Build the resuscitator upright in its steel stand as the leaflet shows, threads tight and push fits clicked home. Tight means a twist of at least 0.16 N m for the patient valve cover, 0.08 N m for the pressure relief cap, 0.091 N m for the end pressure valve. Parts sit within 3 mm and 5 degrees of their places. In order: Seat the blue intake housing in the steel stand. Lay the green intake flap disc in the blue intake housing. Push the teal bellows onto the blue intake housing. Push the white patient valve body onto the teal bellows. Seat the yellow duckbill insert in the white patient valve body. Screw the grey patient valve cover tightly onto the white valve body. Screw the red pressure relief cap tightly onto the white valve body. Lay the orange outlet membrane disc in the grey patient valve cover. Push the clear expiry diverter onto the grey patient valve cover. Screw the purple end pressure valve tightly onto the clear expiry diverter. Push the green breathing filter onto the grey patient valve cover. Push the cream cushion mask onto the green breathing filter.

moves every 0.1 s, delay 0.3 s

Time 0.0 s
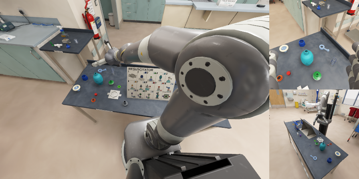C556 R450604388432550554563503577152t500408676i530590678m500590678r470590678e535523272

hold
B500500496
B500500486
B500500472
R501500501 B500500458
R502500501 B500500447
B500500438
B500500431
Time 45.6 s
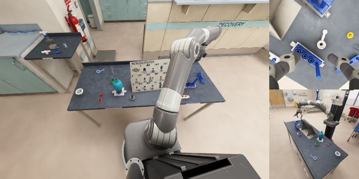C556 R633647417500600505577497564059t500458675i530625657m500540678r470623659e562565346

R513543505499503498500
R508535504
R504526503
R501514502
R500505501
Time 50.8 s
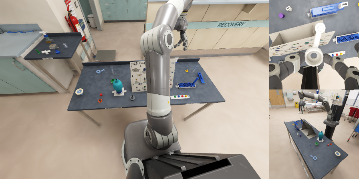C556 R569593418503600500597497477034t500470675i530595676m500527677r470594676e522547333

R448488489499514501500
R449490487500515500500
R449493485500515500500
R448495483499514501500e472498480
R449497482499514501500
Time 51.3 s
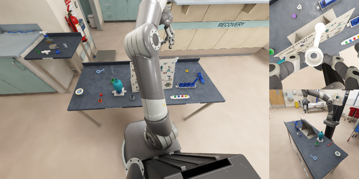C556 R541585412503600499587497450034t500470675i530595676m500527677r470594676e507543323

R450500481499514500500
R450504478499513500500
R452507476500513500500
R454511475500513500500
R455514474499512500500e468511474
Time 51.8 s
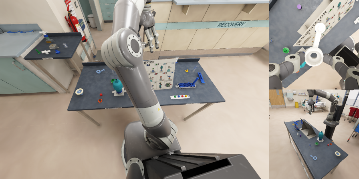C556 R513585401502600499570497429034t500470675i530595676m500527677r470594676e492543309

R456518474499512500500
R458522475499512500500
R462527475500511500500
R465532477500510500500
R468537479499510500500
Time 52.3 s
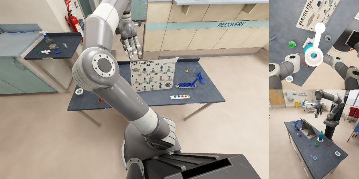C556 R488593387502600498550498414034t500470675i530595676m500527677r470594676e474549293

R472541483499509500500
R475545488500509500500
R479547492500508500500
R483548497499507501500
R488544501499505501500
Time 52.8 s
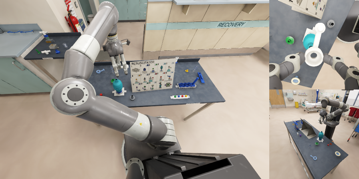C556 R472612377502600498535498406034t500470675i530595676m500527677r470594676e459562283

R493535503500503500500
R495525503
R498513502
hold
hold
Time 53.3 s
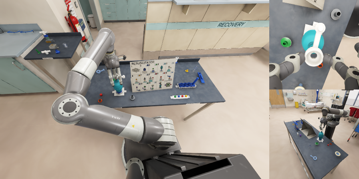C556 R465636377501600498525498403034t500470675i530595676m500527677r470594676e447582282

hold
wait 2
R500499499
hold
hold
R501500500
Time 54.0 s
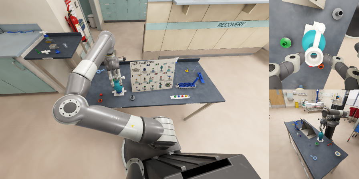C556 R464637377501600498525498403034t500470675i530595676m500527677r470594676e447583282

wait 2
R499502499501500496500
R498505499501500493500
R497507499501500494500
R499509499500499496500
R501510499
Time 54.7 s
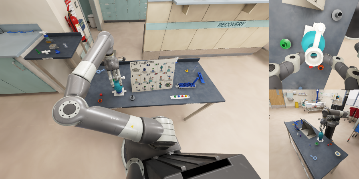C556 R464638376507600499525497403034t500470675i530595676m500527677r470594676e446585281

R500510500
R500509500
R500508500
R500505500
hold
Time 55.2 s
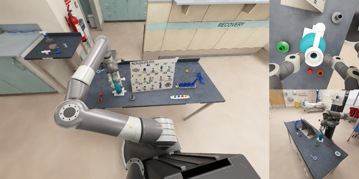C556 R464643376510599499526496403034t500470675i530595676m500527677r470594676e444590280

hold
R500506500
R500512500
R500516500
R500519500
R500518499
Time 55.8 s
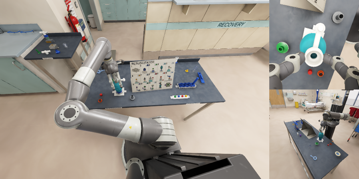C556 R464645376510600500526497403034t500470674i530595676m500527677r470594676e444591280

hold
R500514499
hold
R500513499
R500510499
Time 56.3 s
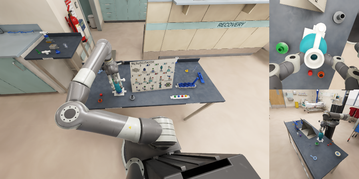C556 R464646377510600500526497404033t500470674i530595676m500527676r470594676e443593280

R500506500
R500503500
R500500499500501500500
R500499499
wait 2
Rt500527490m500460482
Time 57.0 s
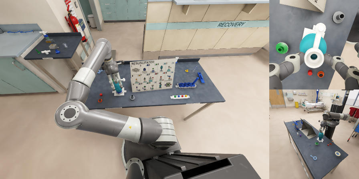C556 R464646376510599500526497403034t500470674i530595676m500527676r470594676e444592280

Rt500509498m500485496
Rt500499500m500500501
Rt500498500m500502500
Rt500497500m500503500
Rt500497499m500503499
Rt500493500i500515492m500508500r500514493
Rt500493501i500517491r500517491
Rt500496501i500519488m500505501r500521488
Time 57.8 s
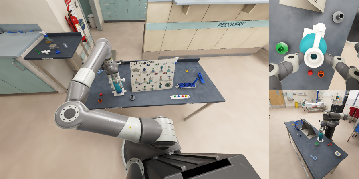C556 R464646376510599499525497403041t500466675i530595676m500530677r470594676e444592280

Rt500498501i500516489r500514490
Ri500513490r500512491
Rr500508493
Ri500503497r500506495
Ri500504497
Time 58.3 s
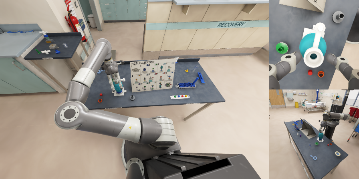C556 R464646376510599500525497403054t500460676i530619662m500538678r470617663e444592280

hold
R500499500i500503498
R500491500
R502482500t500504500m500496500
R507476498t500507500m500493500
